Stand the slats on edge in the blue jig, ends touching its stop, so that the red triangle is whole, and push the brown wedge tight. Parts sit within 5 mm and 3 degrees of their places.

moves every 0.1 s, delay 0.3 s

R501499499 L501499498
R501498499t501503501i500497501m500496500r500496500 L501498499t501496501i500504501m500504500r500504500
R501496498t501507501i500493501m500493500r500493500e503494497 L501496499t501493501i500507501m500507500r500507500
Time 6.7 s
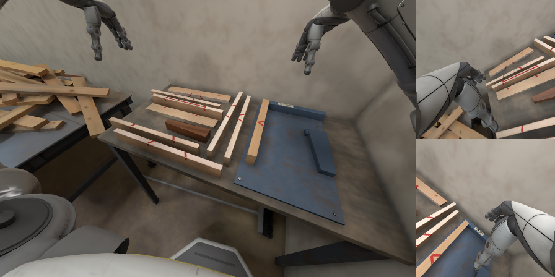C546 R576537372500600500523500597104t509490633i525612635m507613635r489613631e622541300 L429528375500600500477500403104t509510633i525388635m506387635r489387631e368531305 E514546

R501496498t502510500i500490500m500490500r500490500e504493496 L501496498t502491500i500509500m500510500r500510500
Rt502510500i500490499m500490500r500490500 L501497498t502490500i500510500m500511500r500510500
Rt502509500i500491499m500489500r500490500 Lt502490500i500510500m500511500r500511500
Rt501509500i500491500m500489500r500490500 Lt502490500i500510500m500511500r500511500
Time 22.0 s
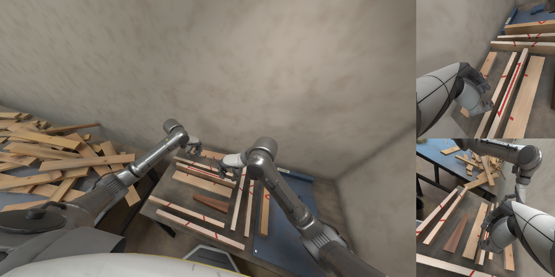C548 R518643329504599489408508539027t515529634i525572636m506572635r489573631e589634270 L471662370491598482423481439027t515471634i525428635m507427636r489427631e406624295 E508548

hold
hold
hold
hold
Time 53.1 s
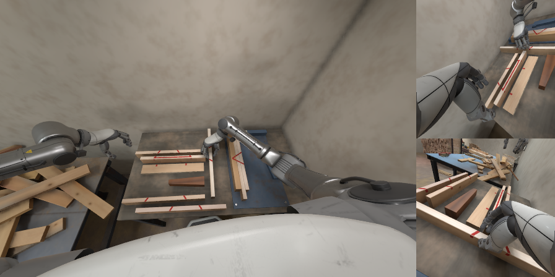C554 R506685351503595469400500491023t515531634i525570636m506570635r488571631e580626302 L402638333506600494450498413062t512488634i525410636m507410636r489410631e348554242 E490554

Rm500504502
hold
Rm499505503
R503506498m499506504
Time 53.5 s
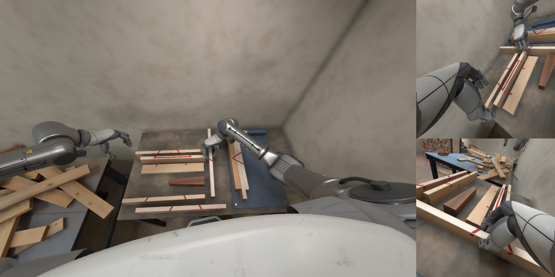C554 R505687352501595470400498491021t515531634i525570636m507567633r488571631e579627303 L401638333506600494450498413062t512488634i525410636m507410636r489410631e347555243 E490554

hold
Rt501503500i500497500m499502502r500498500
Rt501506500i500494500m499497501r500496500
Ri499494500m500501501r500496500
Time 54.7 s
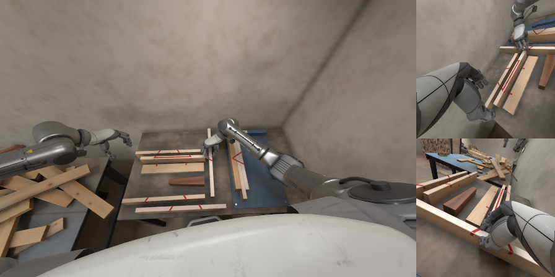C554 R505687352501595470400498491013t516536634i525564634m507567634r488565632e580627303 L402638333506600494450498413062t512488634i525410636m507410636r489410631e348555242 E490554

R503457498t502523491i498487495m500491496r500494498
R510456497t502526489i498485494m500490495r500493497
R523465495499500502500t503529487i498484494m500489495
R537478493499500504500t503530486i498483493
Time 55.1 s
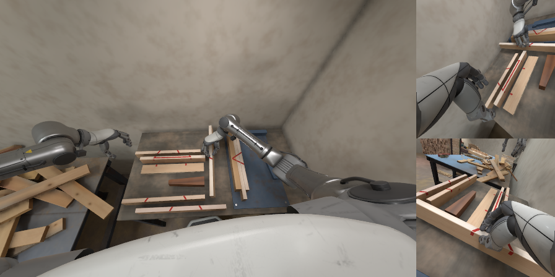C555 R506675351502595470400500491012t517538633i525564635m506568635r489566632e583626302 L402638333506600494450498413062t512488634i525410636m507410636r489410631e347554241 E490554

R551489490499500505500t503530486m499489495
R560496488499500506500t503530486
R563499486499500507500t503530487r500494498
R562500487499499507500t503530487e535493473
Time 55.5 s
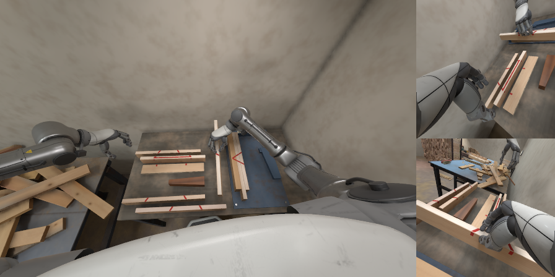C555 R521664348498595470400495491011t517538633i524564635m507567635r489565631e597623298 L402638333506600494450498413062t512488634i525410636m507410636r489410631e348554242 E490554

R562500487499499506500t503530487m500488495e532492475
R558502488499500505500t503530487
R549505490499500505500t503530487
R536508493t502530487
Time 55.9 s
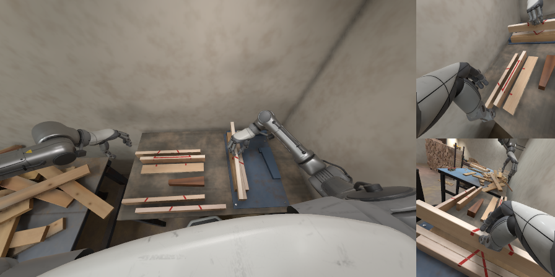C554 R550664342487594469402484491011t517538633i524564635m506567635r489565632e613620285 L401637333506600494450498413062t512488634i525410636m507410636r489410631e347554242 E490554

R520510495499500501500t502530487
R508508498t502530487
R502504499500500500500t502530487
Rt502530487
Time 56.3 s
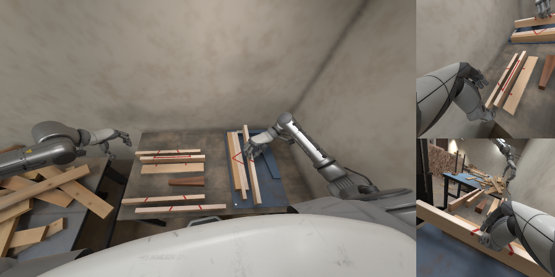C554 R562668340483593468403479492011t517538633i524564635m506567635r489565632e620617279 L401637333506600494450498413062t512488634i525410636m507410636r489410631e347554242 E490554

Rt502530487
Rt502530487i498484494
R501501499500499502500t502530487
R503508500499498510500t502529487m500488494
R505516501498497518500t502529487i498484493
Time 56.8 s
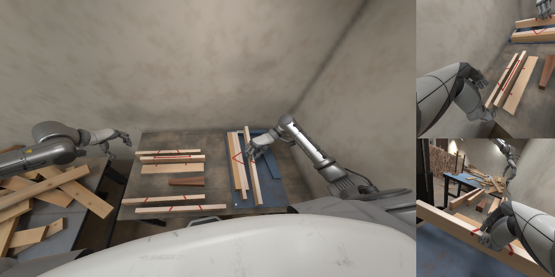C554 R563669340483593468403479491011t517538633i524564635m506567635r489565632e620618279 L401637333506600494450498413062t512488634i525410636m507410636r489410631e347554242 E490554

R506524502497496521500t502529487
R505528503498497521500t502529487
R501526503499498515500t502530487
R498520503500499508500t502530487
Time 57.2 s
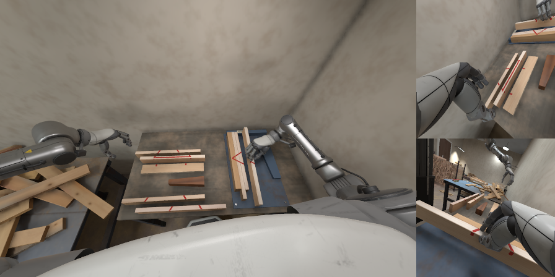C554 R564674340467588465408462489011t517538633i524564635m507567635r489565631e615620283 L401637333506600494450498413062t512488634i525410636m507410636r489410631e347554242 E490554

R497512503500500504500t501529487
R496506503t501529487
R496502504t501529487
R498500503t501529487
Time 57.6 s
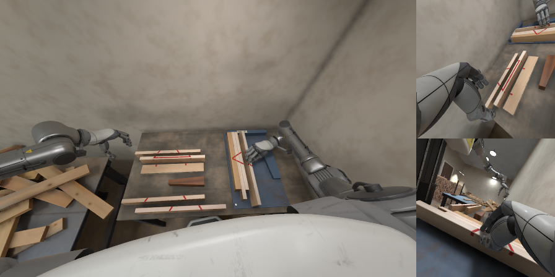C555 R563684342451579463419443488011t517538633i524564635m507567635r489565631e606622290 L401637333506600494450498413062t512488634i525410636m507410636r489410631e347554242 E490554

Rt501529487
Rt501529487m499487494
Rt501529487
Rt501529487
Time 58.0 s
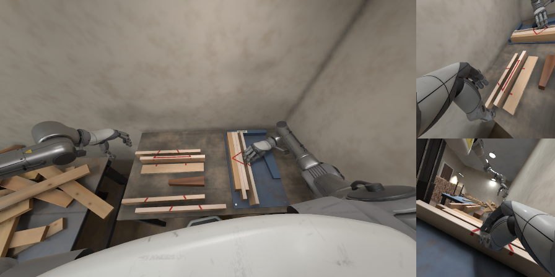C554 R562685343451578462419443488011t517538633i524564635m507567635r489565632e604622292 L401637333506600494450498413062t512488634i525410636m507410636r489410631e347554242 E490554

R499500501t500520493i499490496m500492496r500496499
Rt500505499i500498499m500498499r500499500
Rt500499500i500501500m501500500r500501500
Rm500501500
Rt500499500i500501500r500501499
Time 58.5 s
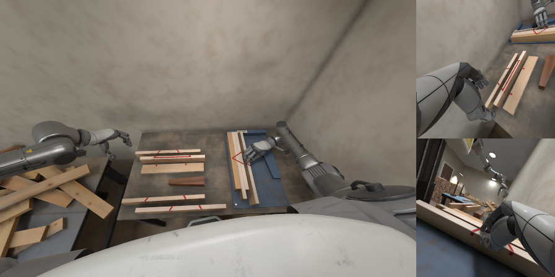C554 R562685344451579462419443488012t516538633i524564635m506568635r488566632e604622293 L401637333506600494450498413062t512488634i525410636m507410636r489410631e347554242 E490554

Ri500501500
Rt500497500i500503500m500502500r500503500
Ri499504500m500502499
R501499499500501499500m500502499
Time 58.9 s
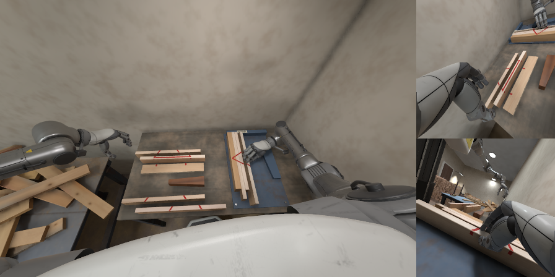C554 R562685344451579463419443488016t516536634i524565635m506570635r488567632e604622293 L401637333506600494450498413062t512488634i525410636m507410636r489410631e347554242 E490554

R500498498501503496500i500501500
R499497497501504492500m500499500
R496497496501506489500
R492497497501506490500m500498500
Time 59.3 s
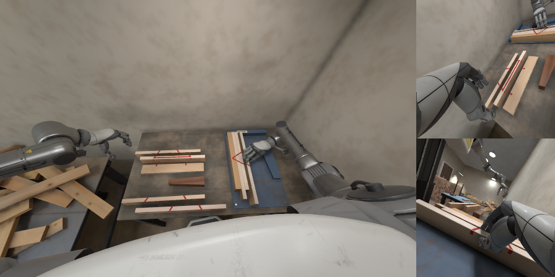C554 R562685344451579463418444489021t516533634i523569635m506572634r488570632e606623290 L401637333506600494450498413062t512488634i525410636m507410636r489410631e347554242 E490554

R489497497501504494500m500498500
R488498498
R489500499m500500501r500506502
R491501499r500509503
